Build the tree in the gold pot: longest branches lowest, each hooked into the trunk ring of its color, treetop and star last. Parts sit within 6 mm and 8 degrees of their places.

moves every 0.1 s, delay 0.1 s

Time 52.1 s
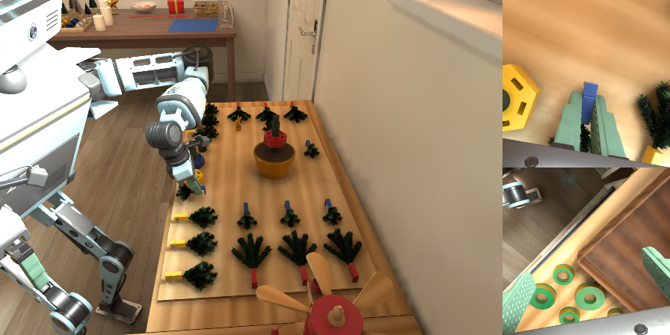C537 R404615332500600500588500453110e346577284 L462667437532594508524500403011e460596505

L499506500
L500502500
hold
hold
L500500501500500500515
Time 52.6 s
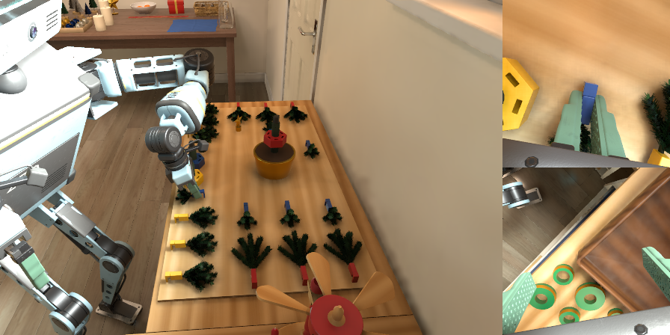C537 R404615332500600500588500453110e346577284 L462668437532594508524500403011e460597505

hold
L500500500
hold
L500499500500500500508
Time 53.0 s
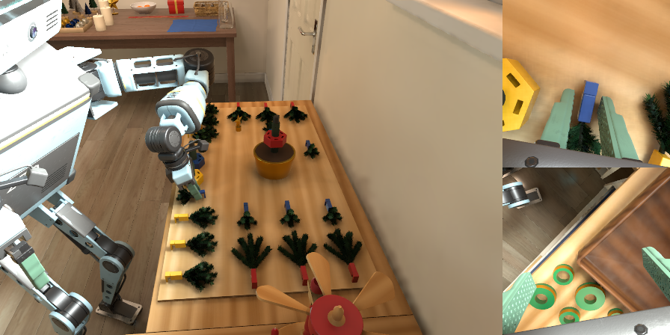C537 R404615332500600500588500453110e346577284 L462668437532594508524500403026e460597505

L500494500
L500486502500499501500
L497471508500496502500e495483510
L493456517499492505500e490475521
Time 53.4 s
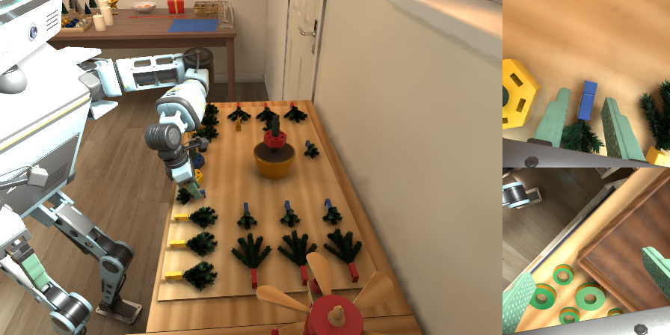C537 R404615332500600500588500453110e346576284 L462664438531595508525500403034e459594507

Re500501500 L489449527496484510500e483476535
L484451534494476515500e476484544
L484454534492473516500e472490546
L485463530491475515500e471495541
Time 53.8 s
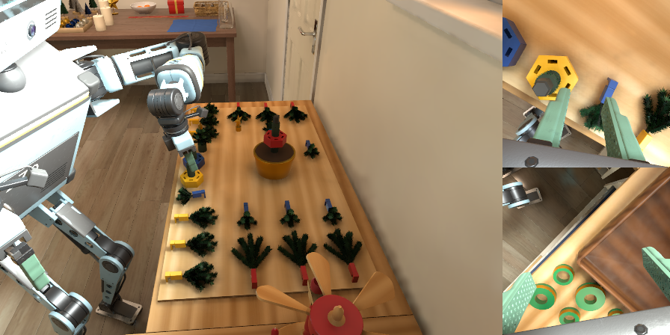C537 R404615332500600500588500453110e346576284 L456643450513599507550499413034e450586525

L490475522493483510500
L495487513497492504500
L498495505
L499498501500499501500
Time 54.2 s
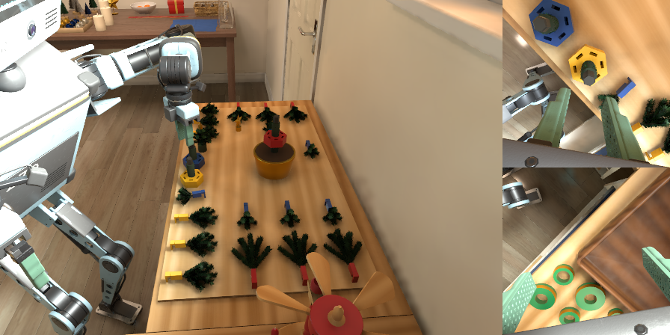C537 R404615332500600500588500453110e346576284 L453633458501600500567499425034e444586534

hold
hold
hold
B501501505
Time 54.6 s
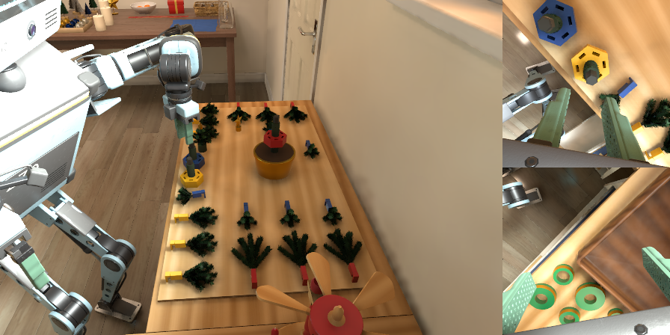C537 R404615332500600500588500453110e346576284 L453633458500600500567500426034e444586534

B502503514
B504505524
B506507533
B508509542
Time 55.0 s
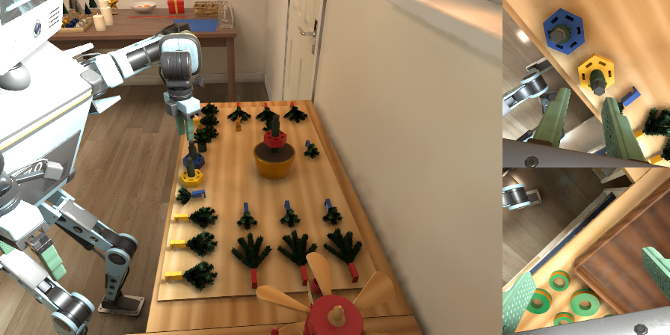C537 R410615336500600500590500457110e352576285 L452633464500600500571500429034e441586538

B509511550
B510513558
B511515564
B512516570
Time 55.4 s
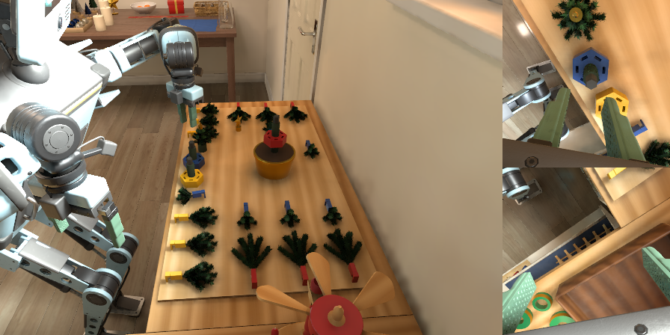C537 R433615355500600500597500475110e388576294 L450633489500600500583500444034e424586560

B512517574
B512517578
B513518580
B514518582
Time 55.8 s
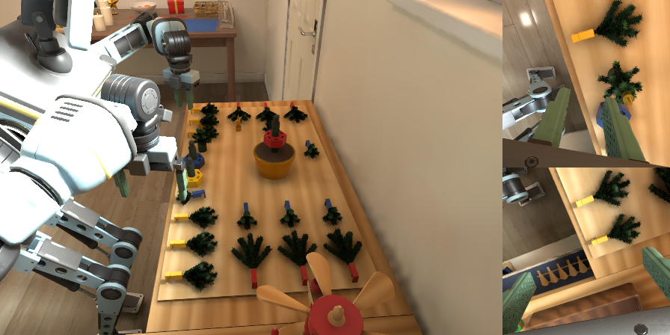C537 R455615384500600500600500498110e425576315 L441633518500600500593500464034e399586582

B513518580
B513517578
B512517576
B512516572
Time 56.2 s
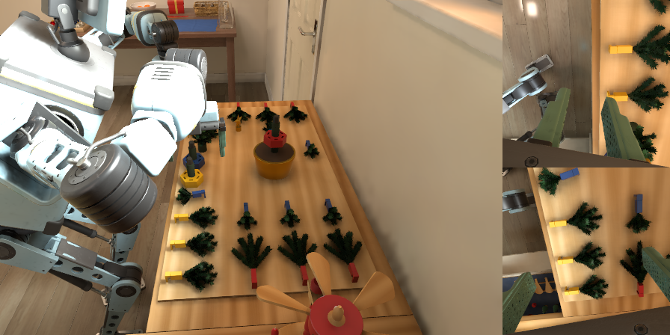C537 R470615418500600500598500522110e458576344 L425633545500600500599500488034e368586597

B511515567
B510514561
B509512554
B508510547
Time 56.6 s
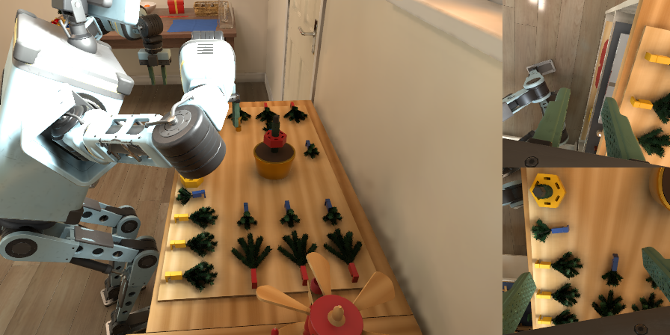C537 R476615447500600500592500540110e478576372 L408633564500600500600500506034e343586604

B507508538
B505506528
B503504519
B502502509
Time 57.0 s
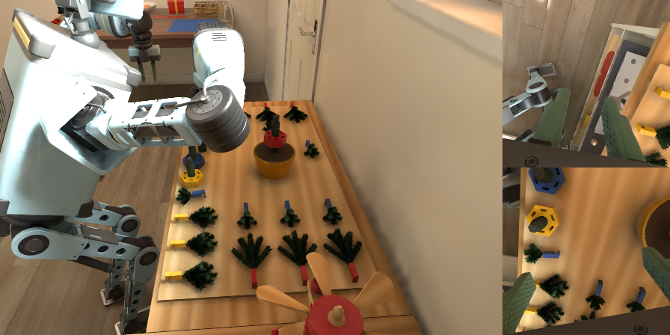C537 R477615462500600500588500548110e486576386 L398633571500600500599500516034e330586605

hold
hold
hold
hold
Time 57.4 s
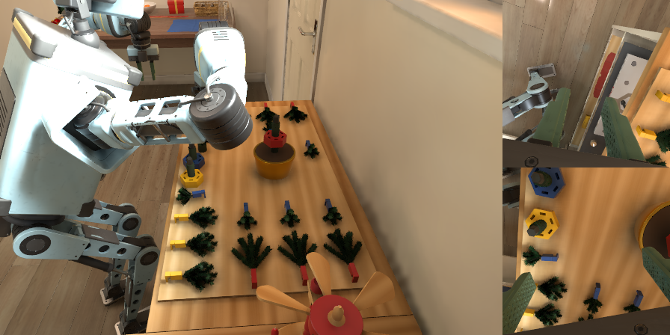C537 R477615462500600500588500548110e486576387 L398633571500600500599500516034e330586605

hold
hold
R501500499500504500460
R503501497500510500460
R510503490501522501460
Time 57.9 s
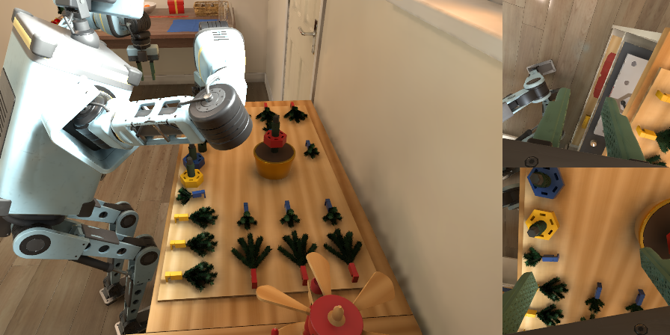C537 R478616462500600500591500542092e486576386 L398633571500600500599500516034e329586605

R517506482502533501460
R526509472503541500460
R532511466503544500471
R537512462502544500500
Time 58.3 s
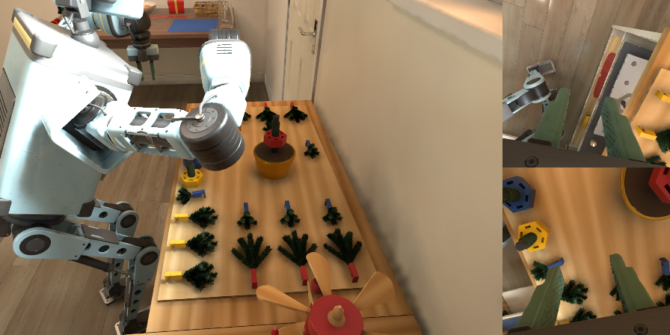C537 R488619450501600504599500486034e480584374 L398633571500600500599500516034e329586605

R539514459502543500500
R540514457502543499500
R542514456501542498500
R543515456501541498500
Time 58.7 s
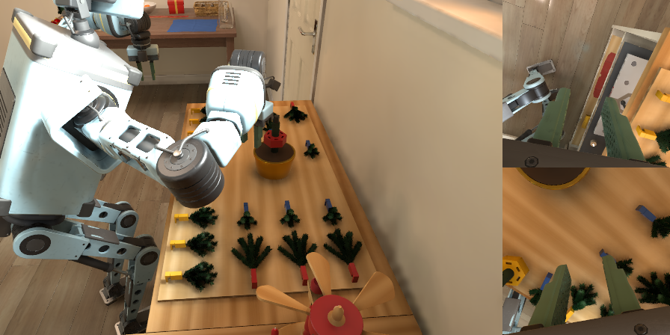C537 R504625432505600506571500429034e471593362 L398633571500600500599500516034e329586605

R543516455501541498500
R543515455501540497500
R543516454500540497500
R542516454499540497500
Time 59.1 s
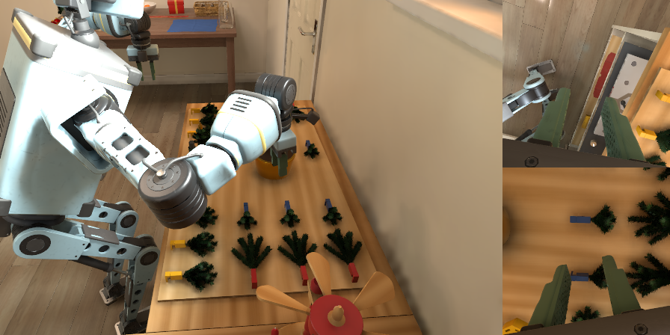C537 R522632411510599502517501401034e465597356 L398633571500600500599500516034e329586605

R542517455499540497500
R542517456499540497500
R541517456499541497500
R540518457499542497500
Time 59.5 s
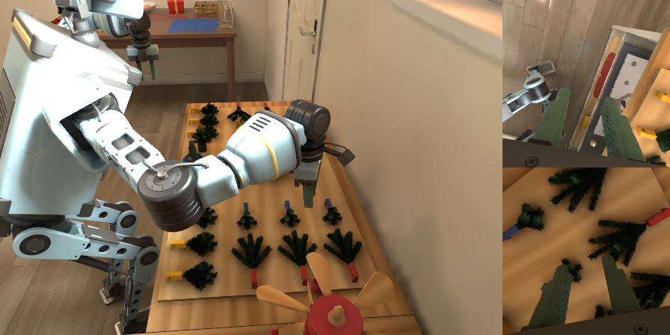C537 R539639391512599494456500410034e466597357 L398633571500600500599500516034e329586605

R539519458498543497500
R537520460497544497500
R533521464497543497500e523493526 Le500500499
R527523470497542498500e524494528
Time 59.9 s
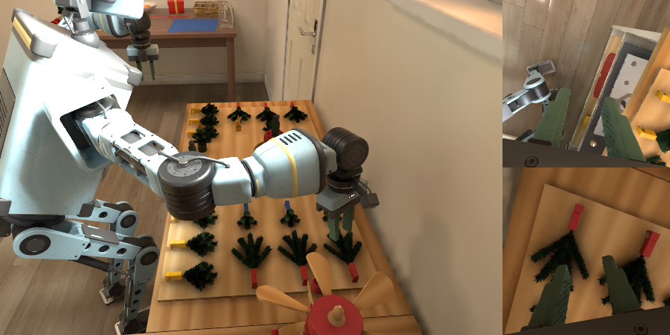C537 R552647375508598485414499448034e472597362 L398633571500600500599500516034e329586605

R521521479498537498500e523498530
R512519489498524499500
R505512497499512499500
R501506501
